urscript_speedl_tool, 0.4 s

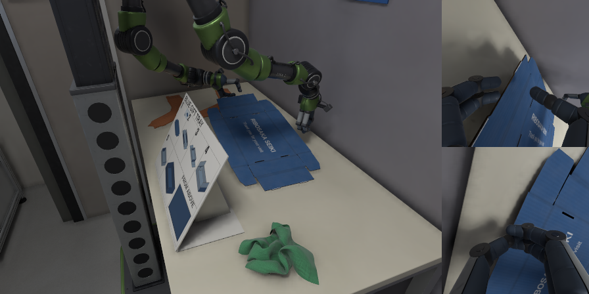R 305 550 977, -8 99 -8, -66 -12 -74, 0, tips 0 6 139, 12 -4 133, -12 -3 134. L 61 506 1259, 80 60 5, 54 -68 -49, 40, tips 0 29 129, 12 -28 130, -12 -28 130. Base. Camera 625, -2 53 85, 100 4 0

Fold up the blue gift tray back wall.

speedl(in_tool([0.012, -0.010, 0.009, -0.03, 0.00, 0.02]), a=5) # right
rq_move(255) # right
set_thumb([0.000, 0.000, 0.000]) # right
set_index([0.000, 0.000, 0.000]) # right
set_middle([0.000, 0.000, 0.000]) # right
speedl(in_tool([0.000, 0.000, 0.000, 0.00, 0.00, 0.00]), a=5) # left
rq_move(175) # left
set_thumb([0.000, 0.000, 0.000]) # left
set_index([0.000, 0.000, 0.000]) # left
set_middle([0.000, 0.000, 0.000]) # left
set_base([0.000, 0.000, 0.000])
